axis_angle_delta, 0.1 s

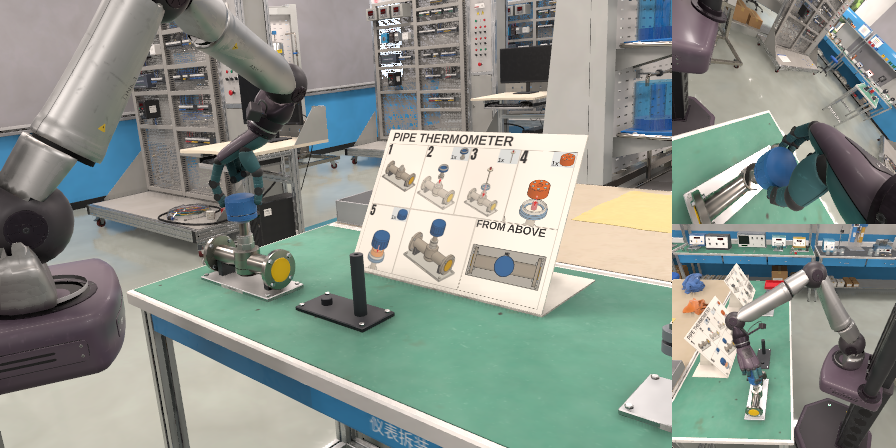R 392 300 973, 0 -1 -100, -83 56 -1, 52, tips 14 11 124, 23 79 125, 7 79 125, -10 41 57, -21 41 52. Base. Camera 190 -858 1214, 31 92 -26, 94 -34 -8

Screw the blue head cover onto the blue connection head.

position: -0.1 -0.1 0.0; rotation: 0.01 0.00 -1.00 36.0; gripper: 3.8; thumb: 0.4 1.9 -0.3; index: -0.1 -0.8 -0.1; middle: -0.1 -0.8 -0.2; ring: 0.0 0.2 -0.1; little: 0.0 0.1 -0.1
base: 0.0 0.0 0.0
